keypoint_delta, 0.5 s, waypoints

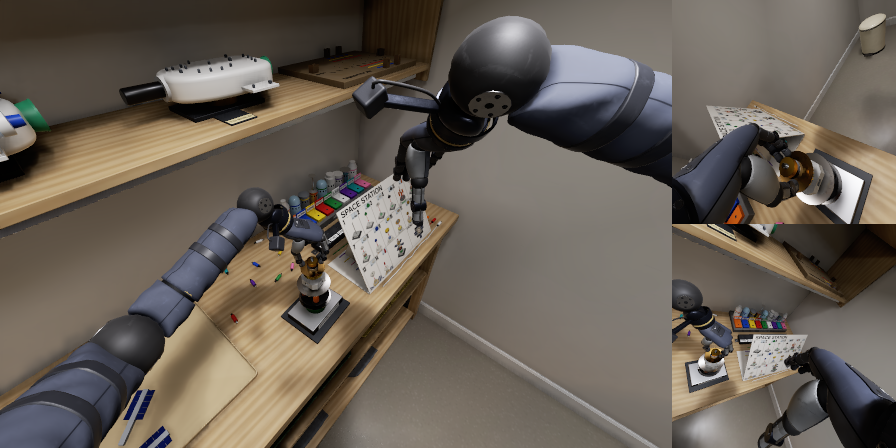R 114 249 362, 0 100 0, -3 0 100, 96, tips 15 -12 123, 21 106 124, 4 106 125, -13 107 122, -28 104 102. L -64 540 485, -1 100 1, -93 -1 -36, 33, tips 15 -23 125, 24 -71 126, 6 -71 126, -10 -41 59, -22 -41 54. Base. Head -2 41. Camera 776, 0 65 76, 100 0 0

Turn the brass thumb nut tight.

R501500500 L501500500539500472464499527t500500499i500500500m500500499r500501506l500501505 B500500500
